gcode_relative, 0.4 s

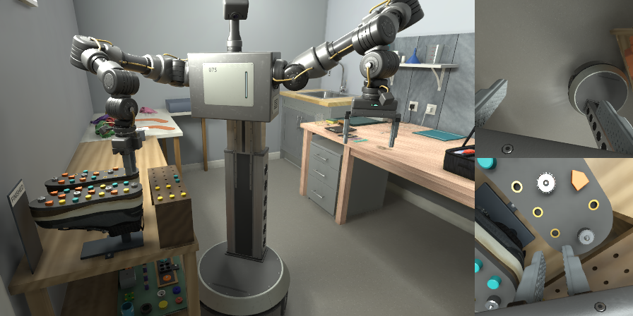R 511 -212 205, 1 0 -100, -97 -25 -1, 22. L 366 516 328, 0 0 -100, 0 -100 0, 110. Base. Camera 1236 421 569, -89 -31 -34, -33 95 -1

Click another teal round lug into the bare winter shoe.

T1 G91 G1 X-55.9 Y83.2 Z-7.9
